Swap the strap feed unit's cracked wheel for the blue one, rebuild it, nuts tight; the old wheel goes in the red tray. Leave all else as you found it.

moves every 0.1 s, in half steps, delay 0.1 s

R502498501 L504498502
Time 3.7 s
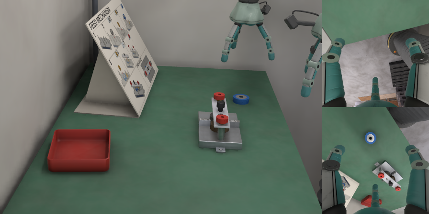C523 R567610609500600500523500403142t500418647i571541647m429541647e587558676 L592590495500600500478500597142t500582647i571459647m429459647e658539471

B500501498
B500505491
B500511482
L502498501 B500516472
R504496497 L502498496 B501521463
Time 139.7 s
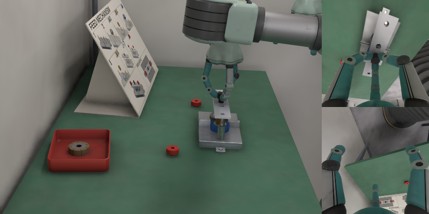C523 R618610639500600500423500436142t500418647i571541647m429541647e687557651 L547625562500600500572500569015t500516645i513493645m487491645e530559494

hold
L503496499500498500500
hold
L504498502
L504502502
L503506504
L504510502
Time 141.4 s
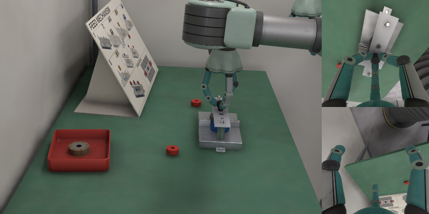C523 R618610639500600500423500436142t500418647i571541647m429541647e687557651 L547631563500600500571500570015t500516645i513493645m487491645e530562495

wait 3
Lt500486493i482510489m517511490
Lt500495498i494504497m506504497
Lt500501500i501500500m499500500
L503496499t500502500i502499500m498499500
Lt500503500i502499500m498498500
Lt500504500i503498500m497498500
Lt500507500i507496500m494497500
Li507496501m494497501
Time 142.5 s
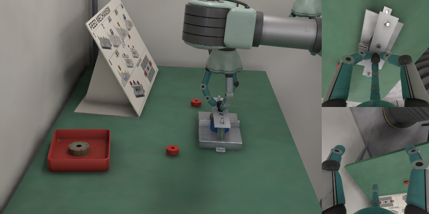C523 R618610639500600500423500436142t500418647i571541647m429541647e687557651 L547631563500600500571500570024t500521646i517490646m483489646e530562495

Lt500504501
Lt500502501m497499501
hold
Lt500501500
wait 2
L503484499500478500500
L501470498500456500500
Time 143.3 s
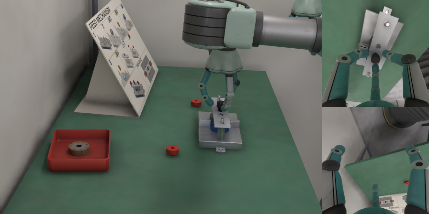C523 R618610639500600500423500436142t500418647i571541647m429541647e687557651 L547631563500600500571500570037t500527647i523487647m477487647e530562495

L489456486502430501500
L474452470500416500500t500503500i503498500m497498500
L448460440500406500500
L426474417500402500500
L408492399500402500500
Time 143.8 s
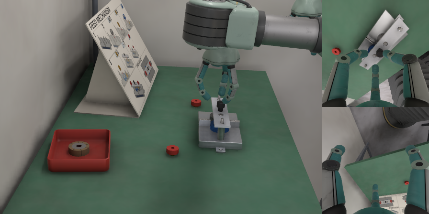C523 R618610639500600500423500436142t500418647i571541647m429541647e687557651 L542624558500600500529500596043t500530647i525485647m475485647e530561486

L402506392499402502500
L404524393497402501500
L409540398497402501500
L422556413500402500500
L437568431499402502500
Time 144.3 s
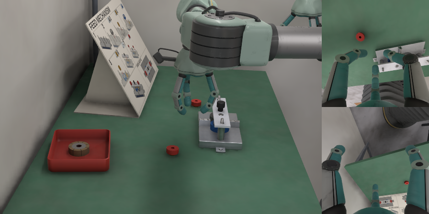C523 R618610639500600500423500436142t500418647i571541647m429541647e687557651 L523628537501600500462500592044t500530647i526485647m474485647e533566466

L461568455499410502500e507524477
L481560475499422502500e503520495
L494540489499448502500e499510502
hold
hold
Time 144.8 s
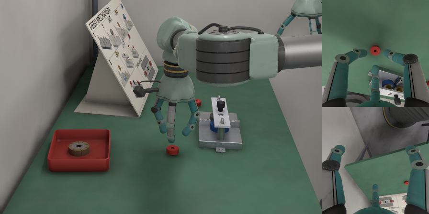C523 R618610639500600500423500436142t500418647i571541647m429541647e687557651 L516640530500600500420500560044t500530647i526485647m474485647e534570463

hold
hold
hold
L502508501
L502518501
L504528502
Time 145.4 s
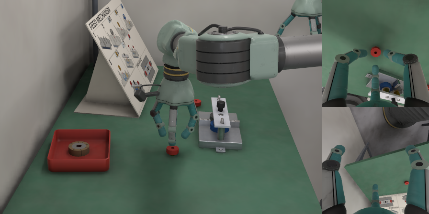C523 R618610639500600500423500436142t500418647i571541647m429541647e687557651 L516641530500600500419500558044t500530647i526485647m474485647e534570463

L504530502
L504528502
L503526499t500496500i496502500m504502500
L503520499t500488500i490506500m510506500
L503514499t500496499i495503498m505503498
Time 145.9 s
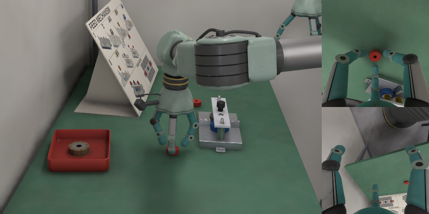C523 R618610639500600500423500436142t500418647i571541647m429541647e687557651 L516647530500600500419500558040t500528647i524486647m476486647e534572464

Lt500498500i498501500m502502500
L503502499t500499500i499501500m501501500
Lt500493498i493504498m508504498
Lt500488496i486508494m514508494
Lt500499500i499500500m501501500
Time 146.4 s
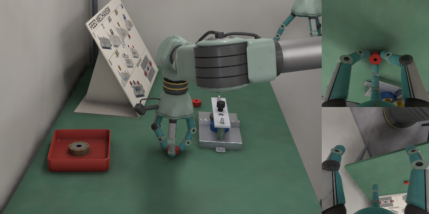C523 R618610639500600500423500436142t500418647i571541647m429541647e687557651 L516649530500600500419500558025t500521646i518490646m482490646e534573464

Lt500495498i494504497m506504497
Lt500490496i488507494m513507494
Lt500488495i485509492m516509492
L503490499500488500500t500488495
L503482499500470500500
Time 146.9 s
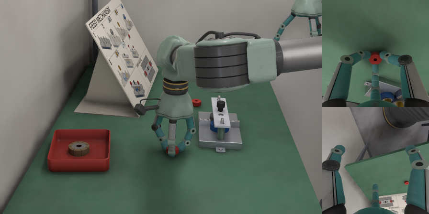C523 R618610639500600500423500436142t500418647i571541647m429541647e687557651 L516649530500600500419500558024t500520646i517490646m483490646e534573464

L504468500500448500500
L505454503500430500500
L513434506500418500500
L524412511500412500500
L544400519500410500500
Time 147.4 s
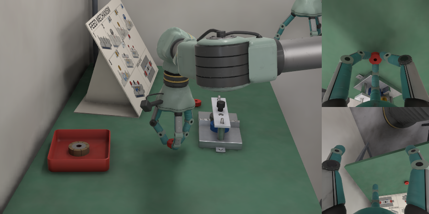C523 R618610639500600500423500436142t500418647i571541647m429541647e687557651 L516641530500600500402500522024t500520646i517490646m483490646e534571463

L567400527500410500500
L589414535500410500500
L606432543500410500500
L609456545498410499500e487494551
L606478543498408499500e484500557
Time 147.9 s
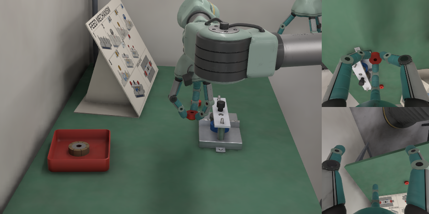C523 R618610639500600500423500436142t500418647i571541647m429541647e687557651 L531625537500600501408500461024t500520646i517490646m483490646e533568467

L590498538498408499500
L569514528500408500500
L545522517500412500500
L525524507500420500500
L513520501501440498500
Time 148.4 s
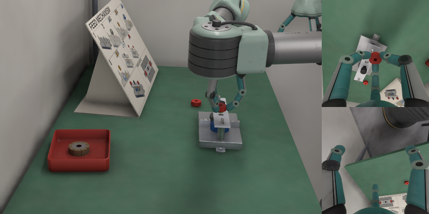C523 R618611639500600500423500436142t500418647i571541647m429541647e687557651 L546626543500600500448499415024t500520646i517490646m483490646e531571474

L504512500501464498500
hold
hold
hold
hold
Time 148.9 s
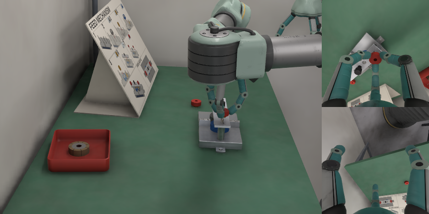C523 R618610639500600500423500436142t500418647i571541647m429541647e687557651 L546628543501600500467500406024t500520646i517490646m483490646e531572474

L503496499502496501500
L503498499499484502500
L503498499499470502500
L504500502500460500500
L504500502500456500500
L504500500500454500500
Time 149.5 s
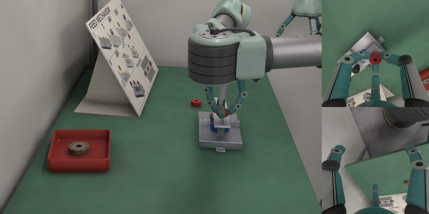C523 R618610639500600500423500436142t500418647i571541647m429541647e687557651 L546628543500600500482500402024t500520646i517490646m483490646e531573474

L503500499500456500500
L503504499500466500500
L503508499
L503512499
L503512499
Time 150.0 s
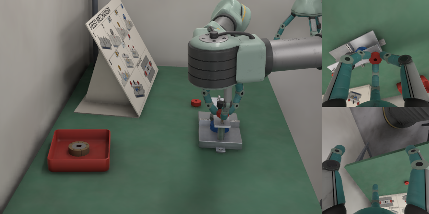C523 R618610639500600500423500436142t500418647i571541647m429541647e687557651 L547630543501600500506500400024t500520646i517490646m483490646e532575474

L503512499
L503510499
hold
hold
L503500499500508500500
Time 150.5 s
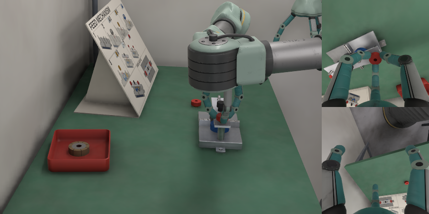C523 R618610639500600500423500436142t500418647i571541647m429541647e687557651 L546632543500600500506500400024t500520646i517490646m483490646e532576474

L503500499500548500500t500487494i484510492m517509491
L503500499500592500500t500486493i484510491m517509490
L503500499502628501500m518509490e498480504
L503500499502646501500
L503500499500652500500
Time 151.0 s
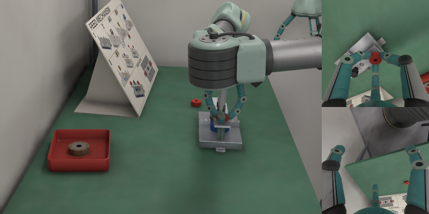C523 R618610639500600500423500436142t500418647i571541647m429541647e687557651 L546632543500600500460500408023t500519646i517490645m483490646e532574474

L503500499500654500500
L503500499500654500500
L503500499500654500500
L503500499500654500500e497476507
L503500499500654500500
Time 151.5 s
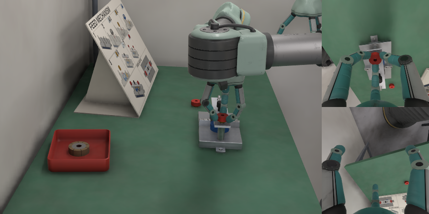C523 R618610639500600500423500436142t500418647i571541647m429541647e687557650 L546632543500600500401500488023t500519646i517490645m483490646e531570474

L503500499500654500500
L503500499500654500500
L503500499500654500500
L503500499500656500500
L503500499500656500500
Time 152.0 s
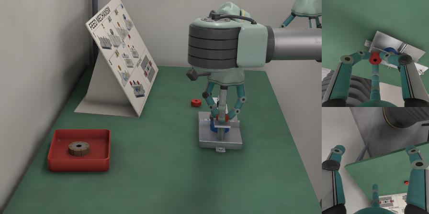C523 R618610639500600500423500436142t500418647i571541647m429541647e687557651 L546632543500600500439500580023t500519646i517490645m483490646e531566475

L503500499500654500500
L503500499500654500500e499478506
L503500499500654500500
L503500499500654500500
L503500499500654500500
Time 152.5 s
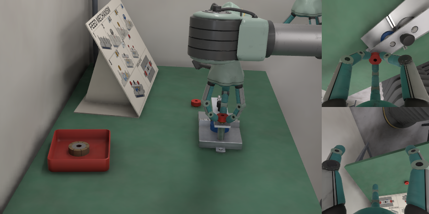C523 R618610639500600500423500436142t500418647i571541647m429541647e687557651 L547632543500600500538500592023t500519646i517490645m483490646e531562475

L503500499500654500500
L503500499501656498500
L503500499501656498500
L501500498500654500500e501478512
L503500499500654500500
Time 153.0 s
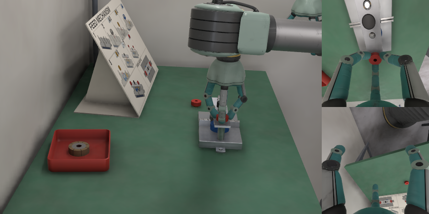C523 R618610639500600500423500436142t500418647i571541647m429541647e687557650 L547632543500600500599500513023t500519646i517490645m483490646e532559475

L503500499500654500500t500490496i488509494m514507494
L503500499500654500500t500497499i496503498m505502498
L503500499500648500500t500501500i501500500m499500500
L503500499500608500500t500502500i502499500m498499500
L503500499500564500500t500503500i503499500m498498500
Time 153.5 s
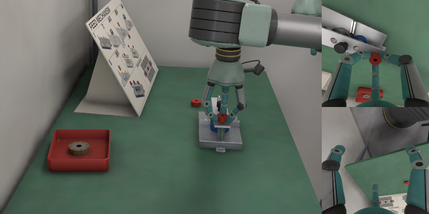C523 R618610639500600500423500436142t500418647i571541647m429541647e687557651 L547632543500600500563500422026t500521646i518489646m481490646e532555476

Lt500503500i503498500m498498500
Li502499500
Lt500502500i502499500m498499500
Lt500502500m498499500
L503496499500474500500i502499500m498499500
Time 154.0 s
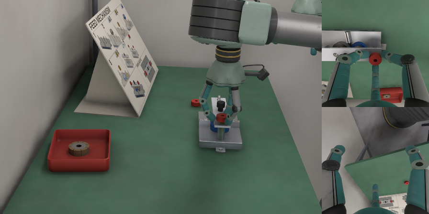C523 R618610639500600500423500436142t500418647i571541647m429541647e687557651 L547632543500600500547500412034t500525646i521487646m478488646e532555476

L502498501500430500500t500502501i502499501
L501498498500388500500
L503498499500362500500t500501500
L503496499500354500500e498512499
L503496499500350500500
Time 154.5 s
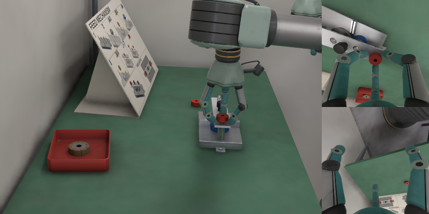C523 R618610639500600500423500436142t500418647i571541647m429541647e687557651 L546633543500600500588500452038t500527647i524486647m477487646e532558476

L502496501499350502500
L503498499499348502500
L503498499500348500500
L503498499500348500500
L503498499500348500500
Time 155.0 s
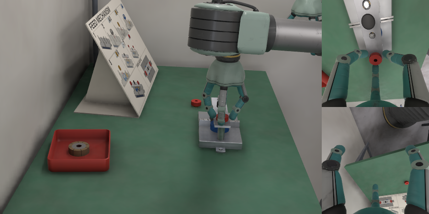C523 R618610639500600500423500436142t500418647i571541647m429541647e687557650 L546632543500600500586500551038t500527646i524486647m477487646e531561475

L503498499500348500500
L503498499500348500500e499514506
L503496499499348502500
L503496499499348502500
L503496499500348500500
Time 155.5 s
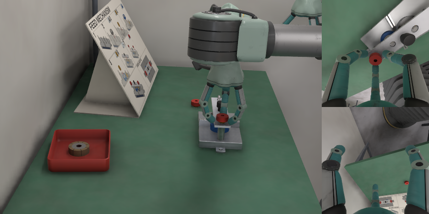C523 R618610639500600500423500436142t500418647i571541647m429541647e687557650 L546632543500600500500500600038t500527646i524486647m477487646e531564475

L503498499500348500500
L503498499500348500500
L502498501500348500500
L503496499500348500500e499512506
L503496499499348502500
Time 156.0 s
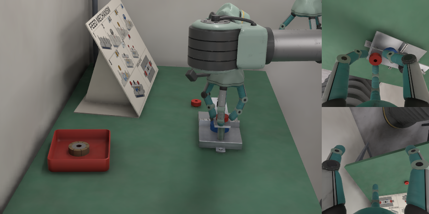C523 R618610639500600500423500436142t500418647i571541647m429541647e687557650 L546633543500600500414500550038t500527646i524486647m477487646e531569474

L503496499499348502500
L504498500500348500500
L504498502500348500500
L503498499500348500500
L503498499500348500500
